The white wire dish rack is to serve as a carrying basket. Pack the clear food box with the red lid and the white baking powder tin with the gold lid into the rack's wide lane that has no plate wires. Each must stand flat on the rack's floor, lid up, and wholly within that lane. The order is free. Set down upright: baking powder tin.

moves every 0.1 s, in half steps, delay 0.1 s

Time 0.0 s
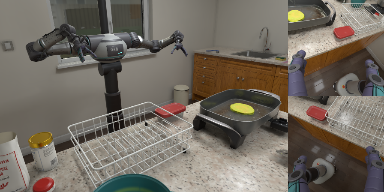C521 R432542497559577475460501409083t500450596i508549597m492549597e357534513 L558554577493559419402483496083t500550596i508451597m492451597e521550643

hold
R500504500 L500504500
R500514500e500514500 L500514500e500514500
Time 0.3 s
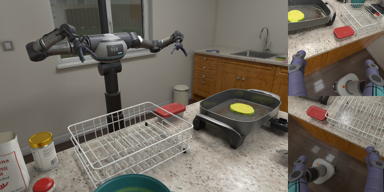C521 R432542497559577475460501409083t500450596i508549597m492549597e357534513 L558554577493559419402483496083t500550596i508451597m492451597e521550644

R500528500e500530500 L500528500e500530500
R500540500e500540500 L500540500e500540500
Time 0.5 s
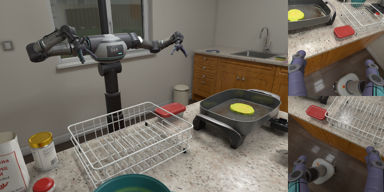C521 R432544497559577475460501409083t500450596i508549597m492549597e357535513 L558556577493559419402483496083t500550596i508451597m492451597e521551644

R500550500e499546503 L500550500e498544501
R500550500e499548503 L500550500e498544501
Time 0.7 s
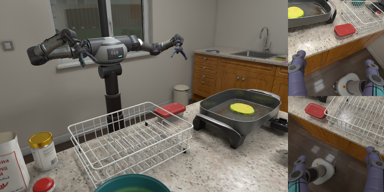C521 R432549497559577475460501409083t500450596i508549597m492549597e357539513 L558561577493559419402483496083t500550596i508451597m492451597e521555644

R500542500e500544500 L500542500e498542501
R500536500e500538500 L500536500e500538500
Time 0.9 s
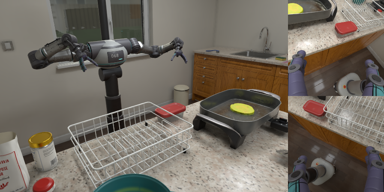C521 R432554497559577475460501409083t500450596i508549597m492549597e357544514 L558567577493559419402483496083t500550596i508451597m492451597e520560644

R500536500e500536500 L500536500e500538500
R500538500e500538500 L500538500e500538500
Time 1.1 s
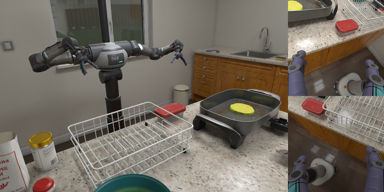C521 R432558497559577475460501409083t500450596i508549597m492549597e357549514 L558571577493559419402483496083t500550596i508451597m492451597e520564644

R498538501e500540500 L500538500e500538500
R498536501e500538500 L500536500e500538500
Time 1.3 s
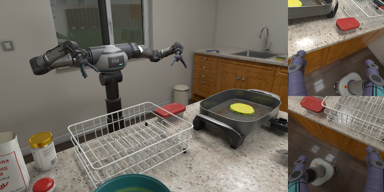C521 R432563497559577475460501409083t500450596i508549597m492549597e357553514 L558575577493559419402483496083t500550596i508451597m492451597e520568644

R500536500e500536500 L498536501e500538500
R500538500e500536500 L500538500e500538500
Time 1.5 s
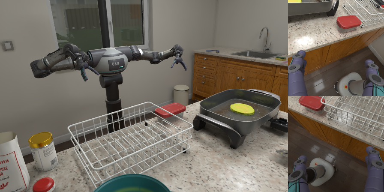C521 R432567497559577475460501409083t500450596i508549597m492549597e357557514 L558579577493559419402483496083t500550596i508451597m492451597e520572644

R500538500e500538500 L500536500e500538500
R500530500e501534497 L500530500e502536499
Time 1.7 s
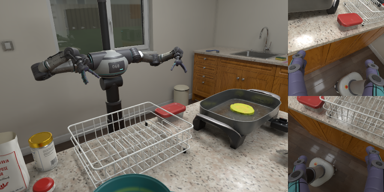C521 R432571497559577475460501409083t500450596i508549597m492549597e357561514 L558583577493559419402483496083t500550596i508451597m492451597e520576644

R500516500e503522496 L500516500e504526498
hold
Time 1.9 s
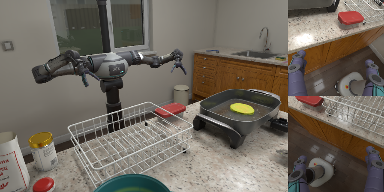C521 R432574497559577475460501409083t500450596i508549597m492549597e357565514 L558586577493559419402483496083t500550596i508451597m492451597e520580644

L500500500
hold
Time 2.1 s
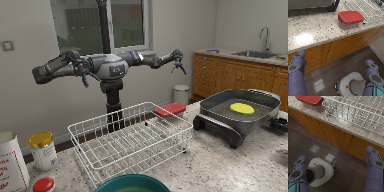C521 R432574497559577475460501409083t500450596i508549597m492549597e357566513 L558586577493559419402483496083t500550596i508451597m492451597e521582643

hold
hold
hold
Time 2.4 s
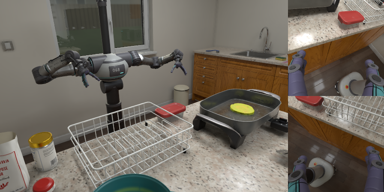C521 R432574497559577475460501409083t500450596i508549597m492549597e357566513 L558586577493559419402483496083t500550596i508451597m492451597e521582643

R506500504503494496500
R518498509509484491500
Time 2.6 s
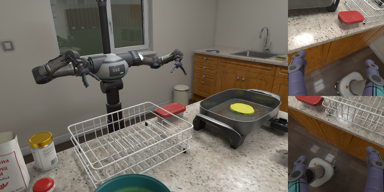C521 R432574497559577476460502408083t500450596i508549597m492549597e357566513 L558586577493559419402483496083t500550596i508451597m492451597e521582643

R529494515515474484500
R540486519519468475500
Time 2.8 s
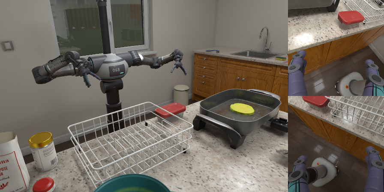C521 R434573498564575483467507406083t500450596i508549597m492549597e357565513 L558586577493559419402483496083t500550596i508451597m492451597e521582643

R547474515522468463500
R553462504526472452500
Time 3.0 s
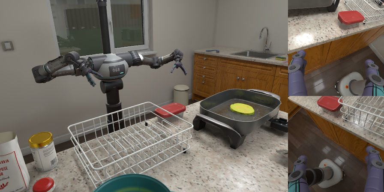C521 R439572501572569498480517403083t500450596i508549597m492549597e358564512 L558586577493559419402483496083t500550596i508451597m492451597e521582643

R555450485525482441500
R552444455522500434500
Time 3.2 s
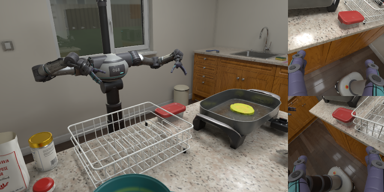C521 R445567501584553511494529405083t500450596i508549597m492549597e359563511 L558586577493559419402483496083t500550596i508451597m492451597e521582643

R542444416516522432500
R525456377511544439500
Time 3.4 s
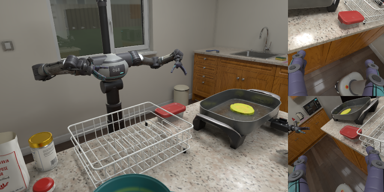C521 R451560495595530512500538407083t500450596i508549597m492549597e360561510 L558586577493559419402483496083t500550596i508451597m492451597e521582643

R503480343506568453500
R475512323505586473500
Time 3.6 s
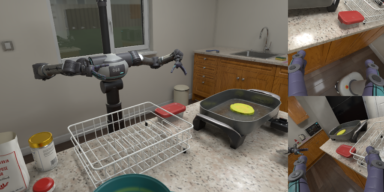C521 R453556480599510494491542410083t500450596i508549597m492549597e361559509 L558586577493559419402483496083t500550596i508451597m492451597e521582643

R446546317505596496500
R416574329506598517500e519484484
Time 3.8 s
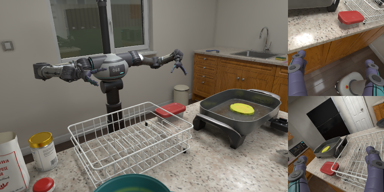C521 R450559460592504462465546419083t500450596i508549597m492549597e363558507 L558586577493559419402483496083t500550596i508451597m492451597e521582643

R393594354510596535500e515492489
R370618376521594552500e519494484
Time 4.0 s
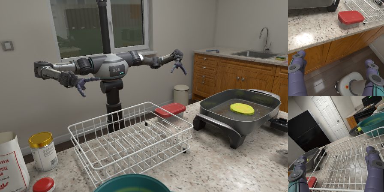C521 R441566443575509434438544435083t500450596i508549597m492549597e365556506 L558586577493559419402483496083t500550596i508451597m492451597e521582643

R370610418525578557500e516492488
R383590454526560554500e515494489
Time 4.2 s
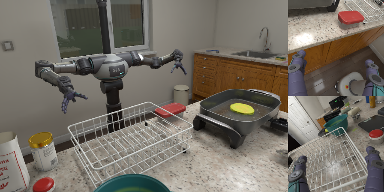C521 R426579430545529415412532465083t500450596i508549597m492549597e367556504 L558586577493559419402483496083t500550596i508451597m492451597e521582643

R398572478526548550500e512494492
R420554494523534538500e510494493
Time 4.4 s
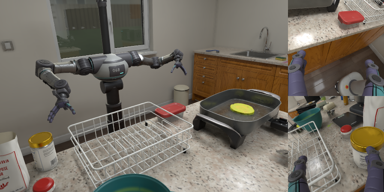C521 R413589426520544412402516486083t500450596i508549597m492549597e368555503 L558586577493559419402483496083t500550596i508451597m492451597e521582643

R445536500517522525500e506500495
R471518500511512513500
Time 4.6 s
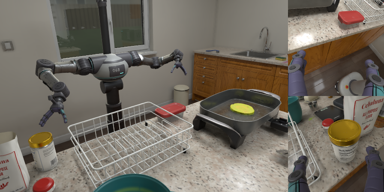C521 R405594426504552415400504498083t500450596i508549597m492549597e369554502 L558586577493559419402483496083t500550596i508451597m492451597e521582643

R490506503
R498500501501502502500
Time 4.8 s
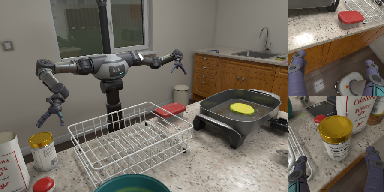C521 R403596426499555416400500502083t500450596i508549597m492549597e370555502 L558586577493559419402483496083t500550596i508451597m492451597e521582643

hold
hold
